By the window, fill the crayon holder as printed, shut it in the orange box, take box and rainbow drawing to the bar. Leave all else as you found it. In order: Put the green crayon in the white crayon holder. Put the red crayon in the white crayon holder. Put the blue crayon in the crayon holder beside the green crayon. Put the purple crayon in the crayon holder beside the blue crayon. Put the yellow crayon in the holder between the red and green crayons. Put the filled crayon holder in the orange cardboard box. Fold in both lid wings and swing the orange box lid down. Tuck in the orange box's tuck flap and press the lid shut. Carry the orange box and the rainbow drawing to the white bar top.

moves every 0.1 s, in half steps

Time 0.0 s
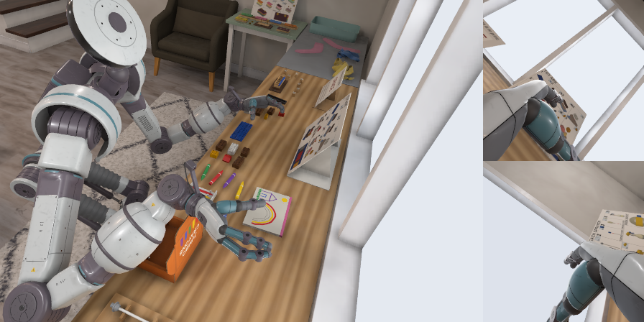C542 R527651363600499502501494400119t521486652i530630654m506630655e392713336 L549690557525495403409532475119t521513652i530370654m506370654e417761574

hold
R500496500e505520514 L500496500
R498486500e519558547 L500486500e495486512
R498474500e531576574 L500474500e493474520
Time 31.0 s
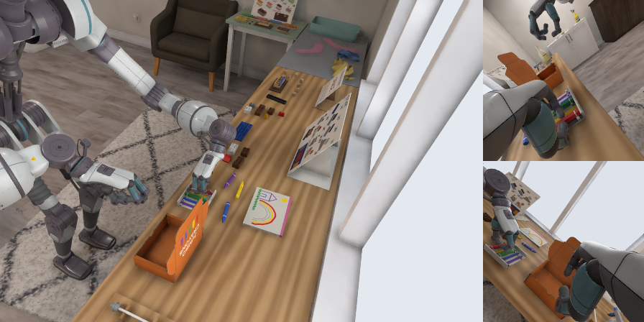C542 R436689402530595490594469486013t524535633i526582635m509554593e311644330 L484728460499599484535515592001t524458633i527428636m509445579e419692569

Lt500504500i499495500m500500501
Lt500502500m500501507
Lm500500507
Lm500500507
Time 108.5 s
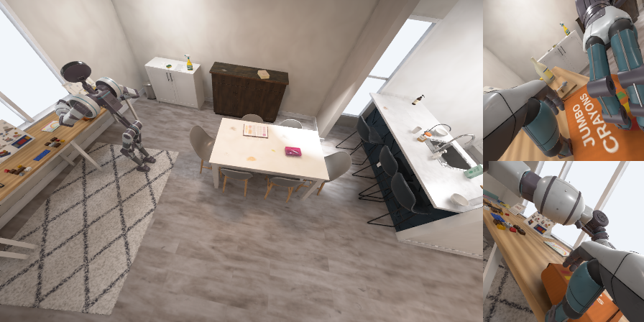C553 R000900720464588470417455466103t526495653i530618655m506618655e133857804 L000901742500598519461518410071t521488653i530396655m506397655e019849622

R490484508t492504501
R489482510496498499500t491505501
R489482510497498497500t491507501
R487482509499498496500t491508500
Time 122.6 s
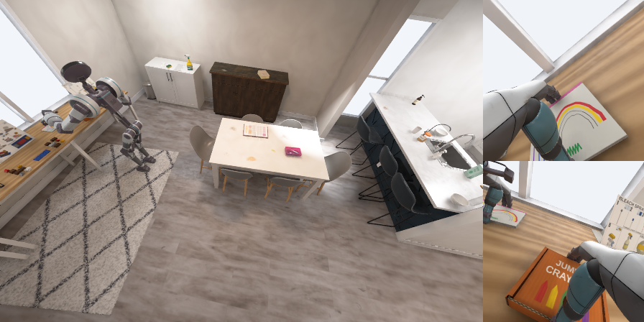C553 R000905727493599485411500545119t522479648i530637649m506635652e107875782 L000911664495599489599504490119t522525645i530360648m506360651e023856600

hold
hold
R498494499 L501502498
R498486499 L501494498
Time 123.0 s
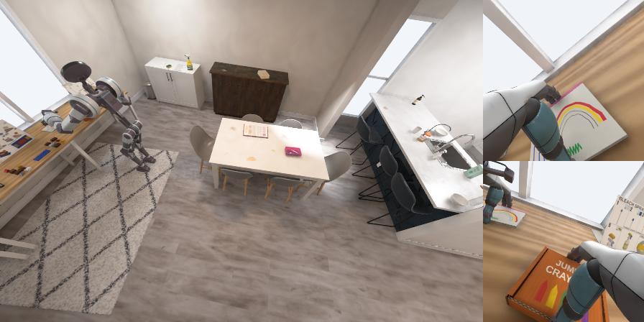C553 R000904727493599485411500545119t522480648i530638649m506635653e107875782 L000911664496599489599503490119t523525645i530360648m506361651e023856599

R498478501 L501484498
R500468500501500502500 L502472499
R500448500501498504500 L509450498499500502500t497489503i500513504e495490478
R498432499503496505500 L518432496501500504500
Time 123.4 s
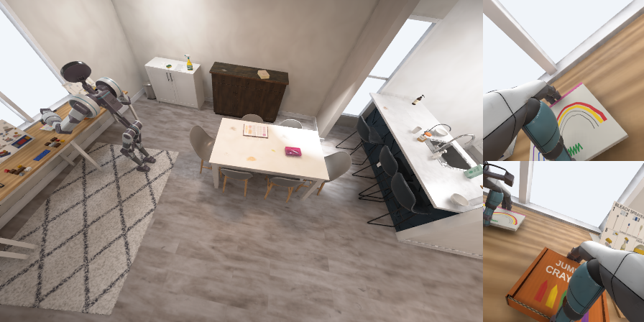C553 R000896727490598485410498544119t522480648i530638649m506636653e105873783 L000903664495599489599504490119t523526645i530361648m505361652e022855597

R495432503503496505500 L523420492500498506500
R494444500503496505500 L530422487500498506500
R491452502502496507500t498513503m500489501e484484512 L541424484500500506500
R489450501502496507500e484482514 L556430478502500509500
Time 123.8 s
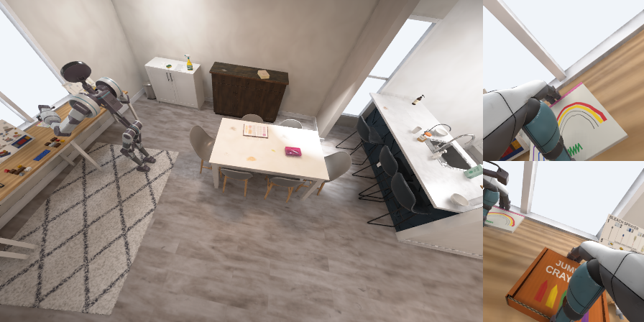C553 R000884727486598487409493542119t522480648i530638649m506635652e102870785 L000887661490599490599509491119t522526645i530361648m506361652e024855588

R487450503504494509500 L569436473501498511500t496490503m501514503
R484450504504492509500 L581446468501498513500
R480450505505492512500 L588448465501498513500e540518426
R476450506505492514500 L588450465501498511500e540512426
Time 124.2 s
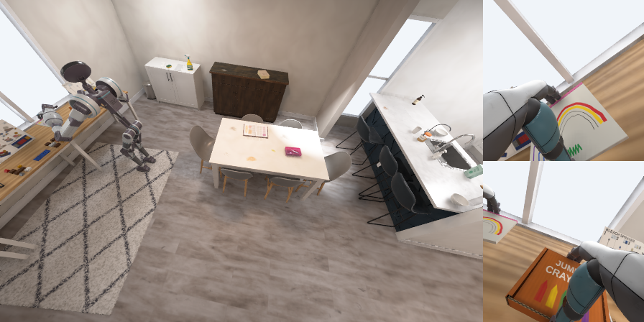C553 R000873728480597489408485537119t522480648i530638649m506635652e099867787 L000876655480597491598520492119t521526645i530361648m506362652e032860574

R474454505506490516500 L588450465501500511500
R473456507506490516500 L588452465499500510500
R476462506505490514500 L588454465499498512500
R480466507503492511500 L583454468501498511500e538504444
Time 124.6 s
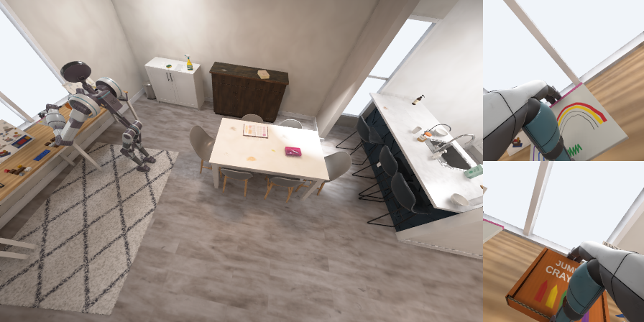C553 R000865729471595491408475530119t522480648i530638649m506635652e097864789 L000867649472596491596528493119t521526645i530361648m506362652e041862560

R482472506504494509500 L569462473500498508500e529500454
R484476504504494509500 L549470480500498506500e519498468
R491486502 L525486490
R498496501 L509496496t498490502i499513504
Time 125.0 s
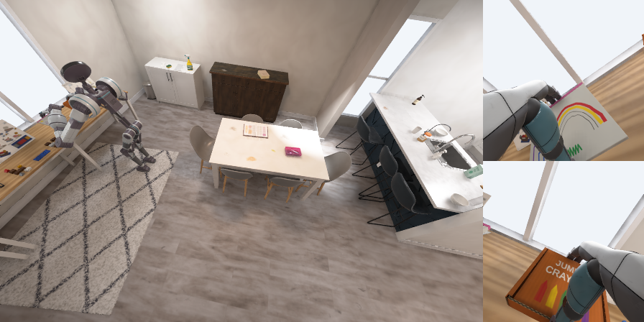C553 R000861730466594492408469525119t522480648i530638649m506635652e096862791 L000861644466594492594533494119t521526645i530361648m506362652e046862553

Rt497513503i499489503m501489502
R500500500
hold
hold
L500498500
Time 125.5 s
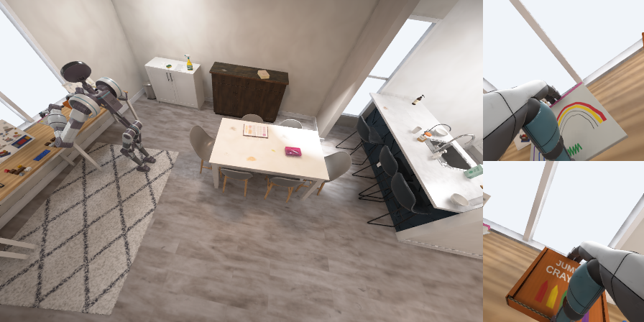C553 R000861730466594492408469526119t521480648i530637649m506635652e096862791 L000861644467594492594533494119t522525645i530361648m506361652e046862553

L500496500
Lt497492502
hold
hold
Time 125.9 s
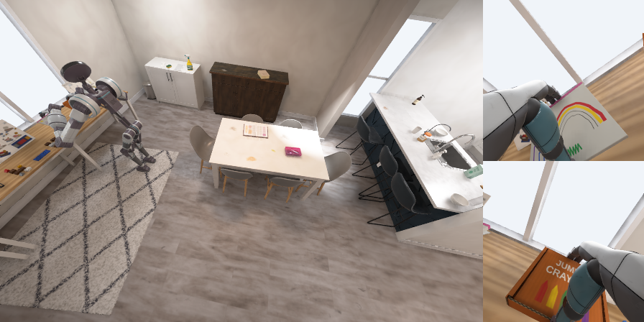C553 R000861730466594492408469526119t521480648i530636649m506635652e096862791 L000860644467594492594532494119t522526645i530361648m506361652e045862553

R500490500e501504490 L500490500499500502500e510508511
R498470499501500502500e504506470 L500470500e524516535
R498446501501500504500e507498452 L500446500499500502500e536510553
R499432502e506488446 L500432500499500504500e539498562
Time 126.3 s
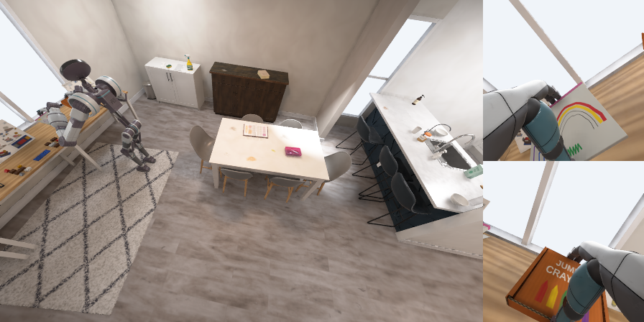C553 R000854730465593492409468525119t521480648i530636649m506635652e096863785 L000854644466594492594533494119t522526645i530361648m506361652e049864559

R502432501e504482445 L500432500e539492562
R502448501e507478450 L500446500i500515505m500515503e537486555
R500460500t499512502e513478452 L500460500500500500500e540484552
R502480501e521480452 L502480501e549486550
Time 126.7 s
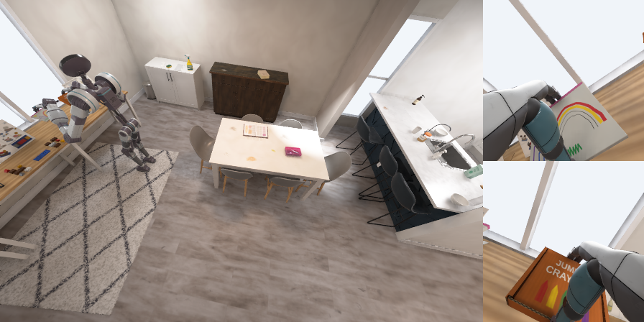C553 R000842731464593492409467525119t521480648i530637649m506636652e098858775 L000842644465593492594534494119t522526645i530361648m506361652e057861571

R504504499501502498500e525492453 L506504502499500498500e551498549
R504518499501502496500e518504465 L506518500e536508535
Re507510483 L504516499499500498500
Rm500487503
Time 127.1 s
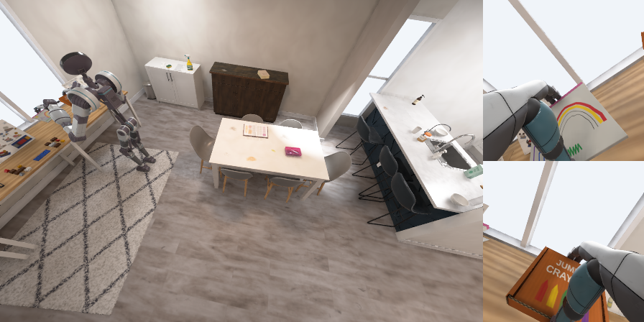C553 R000845730467594492408470526119t521480648i530637649m506636652e102858768 L000845644467594491594532493119t522526645i530361648m506361652e065862578

R498488499
hold
L502498501 B499501504
B494505515
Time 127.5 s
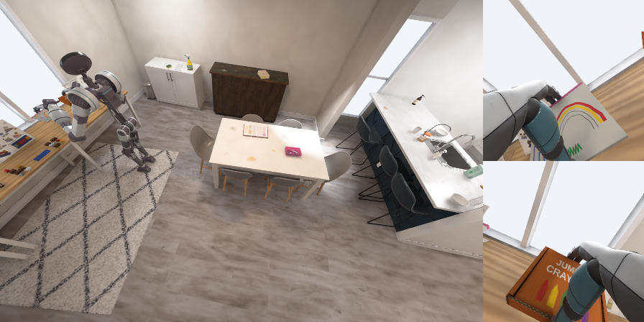C553 R000844729466594492408469525119t521480648i529637649m506636653e101858767 L000844643467594491594533494119t522526645i530361648m506361652e065862577

B488510531
B482514546
B477517558
B473520567
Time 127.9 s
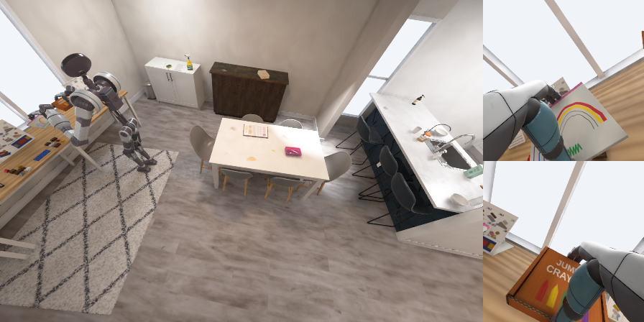C553 R000844696468594487406469512119t522480648i529637649m506636653e094858756 L000844609469594486594533507119t522526645i530361648m506361652e080862563

B470522573
B470522575
B471521573
L501496502 B473520567
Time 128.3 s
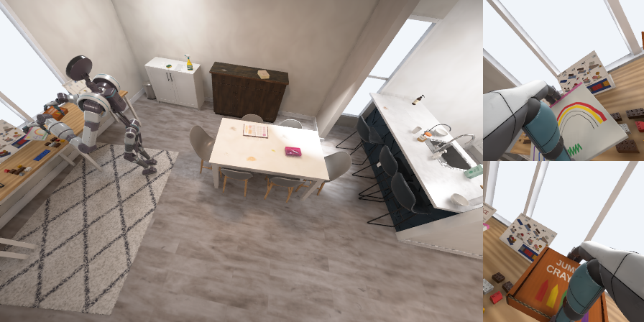C553 R000843653471594482405469494119t522480648i529637649m506636653e084858733 L000844566471594481591533525119t522526645i530361648m506361652e113862542

B476518558
Rt498510502i500489504m500487502 B481514547
B487509533
B494505517
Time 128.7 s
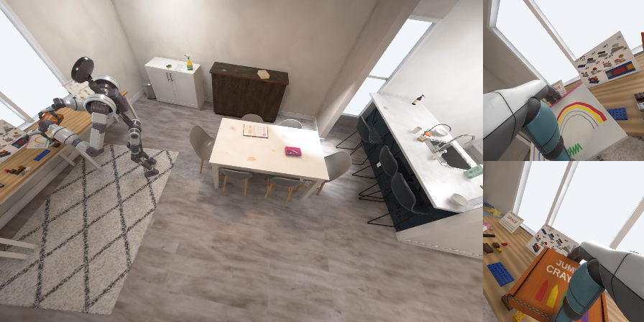C553 R000843621473594478407469480119t522480648i529637649m506636653e081858717 L006843537474594478587533538119t522526645i530361648m506361652e137862532

B500502507
B503502508
B506504516
B508508525
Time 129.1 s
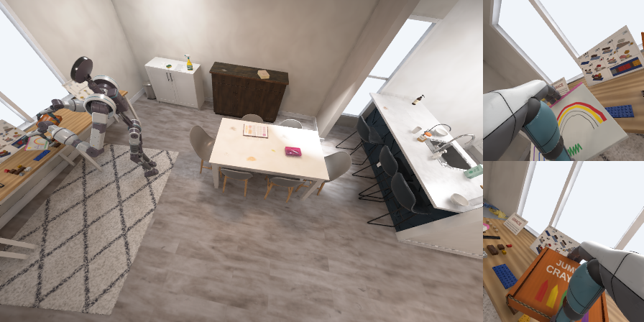C553 R000844615474594476408469478119t522480648i530637649m506636653e079858713 L008843532475594476585533540119t522526645i530361648m506361652e140862530

B510511534
B512514542
B514516549
B516518556
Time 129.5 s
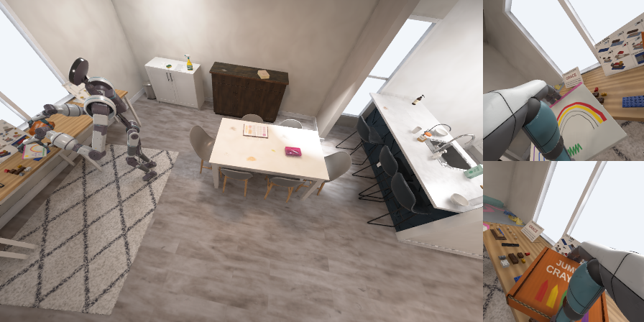C553 R000843586477594474411469467119t522480648i530637649m506636653e068858696 L019843507478594473580533550119t522526645i530361648m506361652e149862520

B518519562
B520521568
B521523573
Lt498492502i499516505m500516503 B522525578
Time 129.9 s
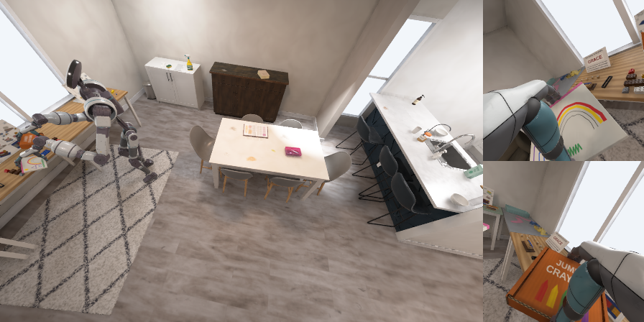C553 R000844533484594469420469448119t522480648i530637649m506636653e053858664 L045843465485594469567533566119t522526645i530361648m506361652e167862508

B523526581
B524527583
B524527585
B524527586
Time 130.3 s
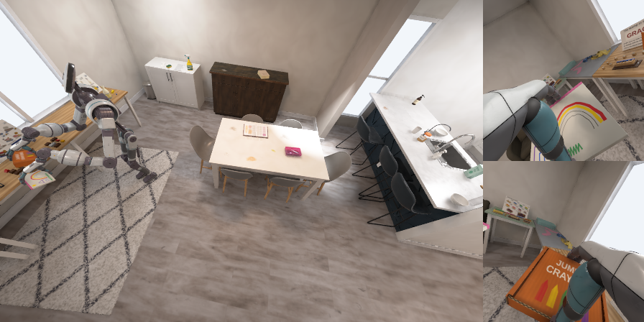C553 R011844485490594467433469432119t522480648i530637649m506636653e045858622 L080844430491594467552533579119t523526645i530361648m506362652e193862497

Rt497510502i501488504 B524528587
B525528586
B524527584
B523526581
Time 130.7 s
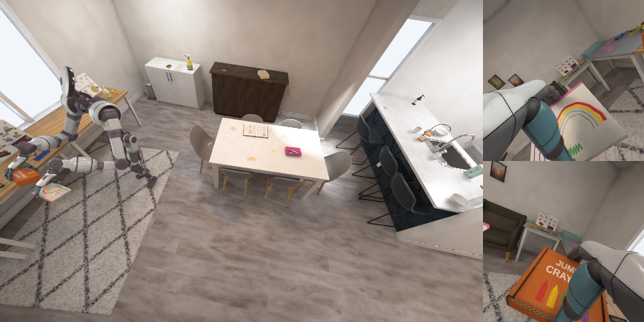C553 R054844431500594466454469416119t521480648i530637649m506636653e047858577 L135844397501594466528533590119t523526645i530361648m506362652e221862493

B522525578
B521523574
Lt496491502i500516505m501515502 B520521569
B519520563
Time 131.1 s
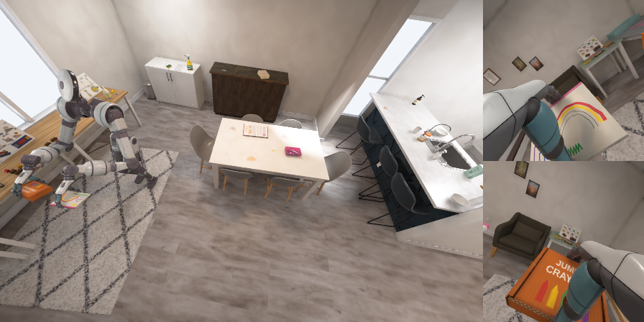C553 R090844403506594466471469409119t521480648i530637649m506636653e057858540 L175844385507594467510533594119t523526645i530361648m506362652e246862496

B517518557
B515516550
B512513543
Rt499510502i499488504 B510510535
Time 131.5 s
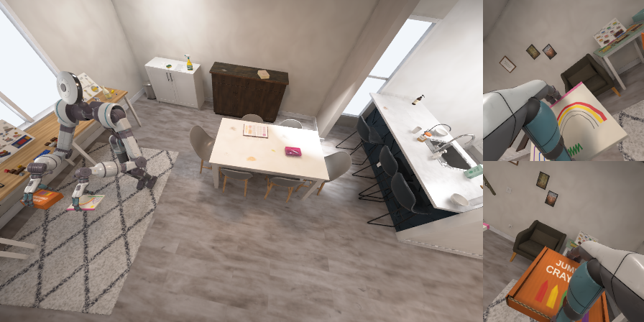C553 R125844384512594468486469406119t521480648i530637649m506636653e070858516 L213844380512594468495533594119t523526645i530361648m506362652e262862501

B508508527
B506506519
B503503510
B502500505
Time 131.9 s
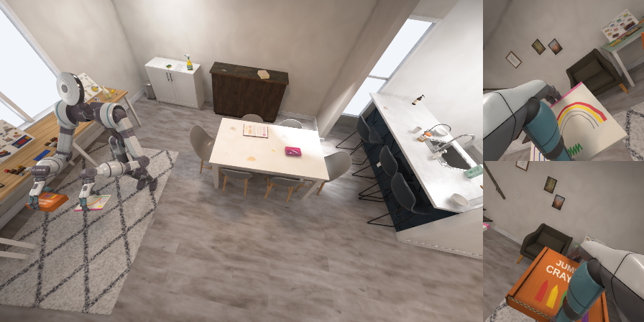C553 R136844379513594468491469405119t522480648i530637649m506635653e075858507 L224844380514594469490533594119t523526645i530361648m506362652e269862503

B506498506
B512496513
B519494522
B525492530
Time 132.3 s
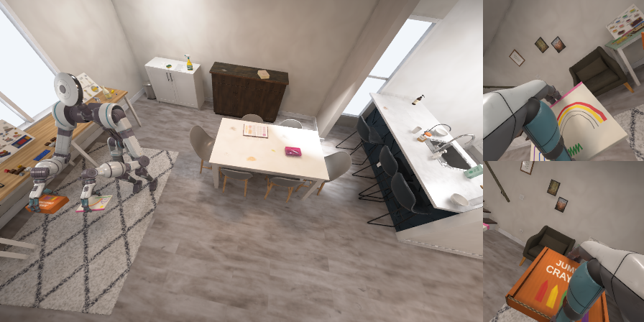C553 R140843375515594468494469405119t522480648i530637649m506635653e076858499 L228843378515594469487533593119t523526645i530361648m506362652e269862502

R502504494 B532490538
B537488544
B543487551
B548485557
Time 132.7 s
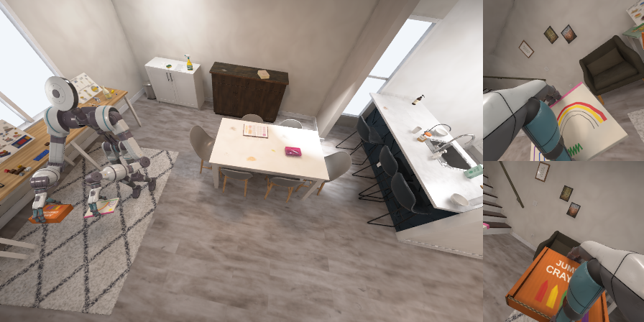C553 R160843356518594470506469405119t522480648i530637649m506635653e080858472 L246843370519594471476533591119t523526645i530361648m506362652e272862499

B553484562
B557483567
B561483572
B565482577
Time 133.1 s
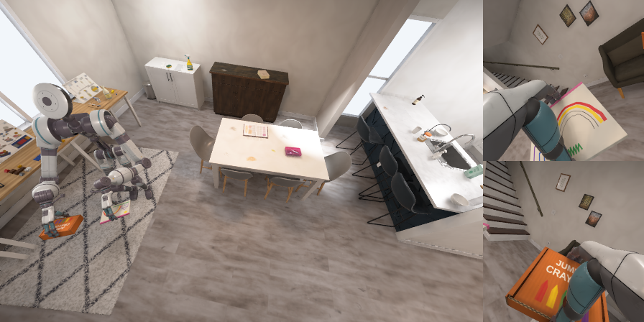C553 R194843332524594475524469408119t522480648i530637649m506635653e094858431 L276843363524594475458533585119t523526645i530361648m506362652e277862494

B568482580
B570481582
B571480584
B573480585
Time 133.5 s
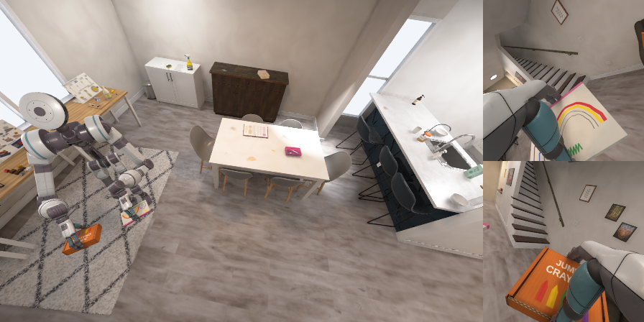C553 R249844311530594482547469418119t522480648i530637649m506635653e122858385 L320843363530594483437533571119t523526645i530361648m506362652e284862490

B574480586
B573480586
B572481586
B571481584
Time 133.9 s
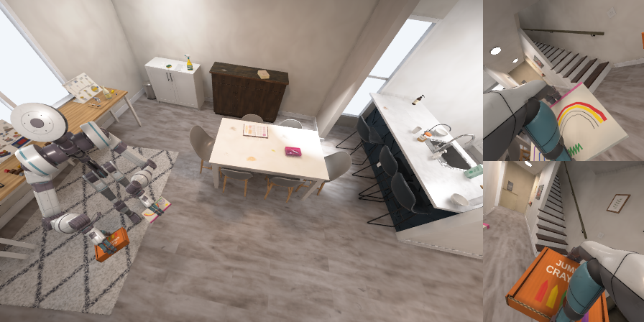C553 R303844306533594490566469432119t522480648i530637649m506635653e161858346 L359844373533594491422533553119t523526645i530361648m506362652e293862488

B569481581
B567481578
B564482575
B560483571
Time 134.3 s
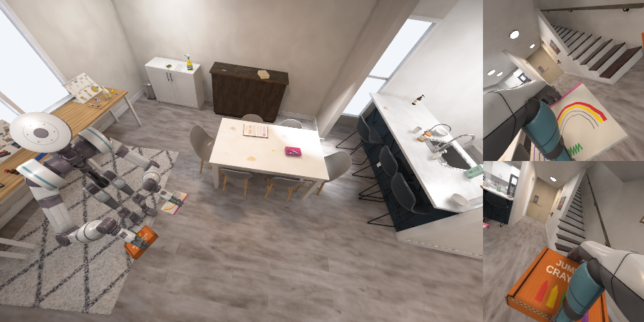C553 R352844312534594498580469449119t522480648i530637649m506635653e206858319 L391844391534594498412533534119t523526645i530361648m506362652e301862487

B556484566
B551485561
B546486555
Lt495491502i500516505 B541487548
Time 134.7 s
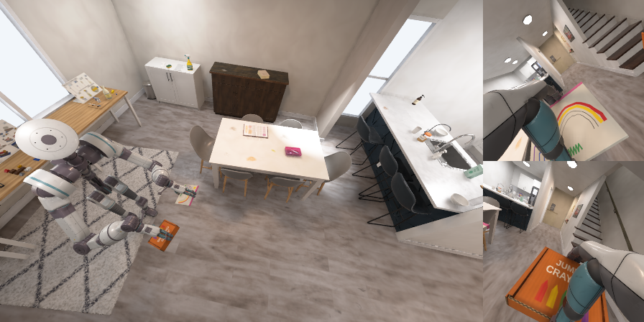C553 R387844325534594503588469463119t522480648i530637649m506635653e244858306 L412844409534594504407533518119t523526645i530361648m506362652e307862489

B535489541
B529491535
B523492528
B517494520
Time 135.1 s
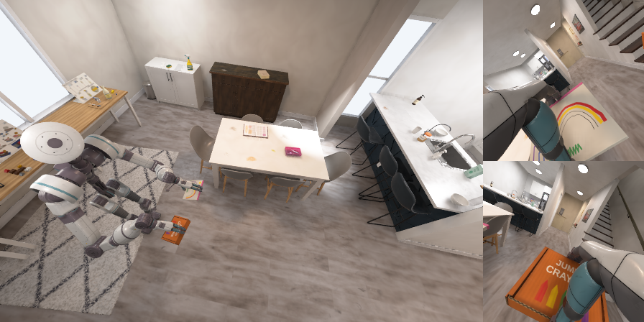C553 R406844335534594507591469472119t522480648i530637649m506635653e267858301 L423844421533594508406533509119t522526645i531361648m506361652e311862490

B510497512
hold
hold
hold
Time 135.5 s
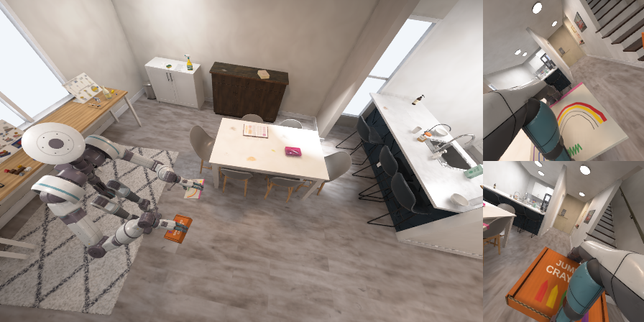C553 R408844336534594507591469473119t522480648i530637649m506635653e272858301 L424844422533594508406533508119t522526645i531361648m507361652e311862490

hold
Lt497492502
hold
hold
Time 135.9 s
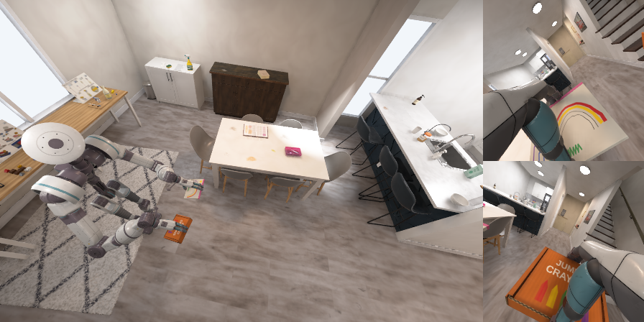C553 R408844336534594507591469473119t522480648i530637649m506635653e272858301 L424844422533594508406533508119t522526645i531362649m507362652e311862490

hold
hold
B502500500
B506499500
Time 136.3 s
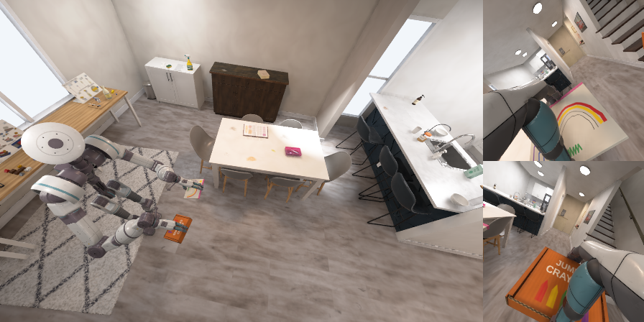C553 R408843336534594507591469473119t522480648i530637649m506635653e272858301 L424843422534594508406533508119t522526645i531362649m507362652e312862490

B511498501
B518496501
B524495501
Lt498491503i499516505 B530494501
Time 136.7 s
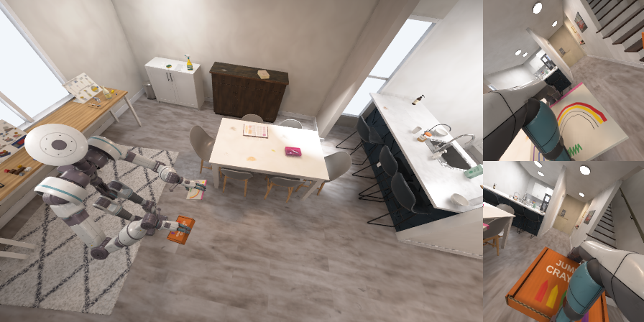C553 R416843334534594507591469473119t522480648i530637649m506635653e278858298 L432843420534594508406533508119t522526645i531362649m507362652e318862488

B535493502
B541492502
B546492502
B550491502
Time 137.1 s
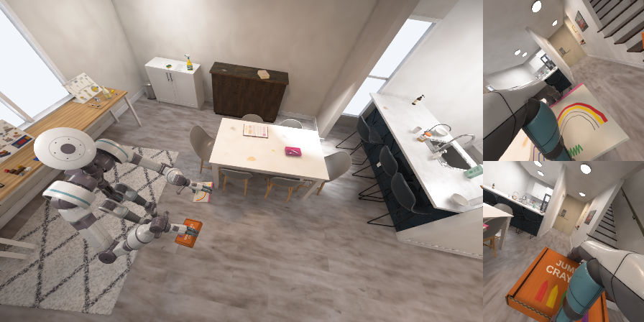C553 R433843328534594508591469474119t522480648i530637649m506635653e295858292 L448843414534594508406533507119t522527645i530363649m506363652e333862482

Ri501487504m500487502 B555490503
B559489503
B562488503
B565487503
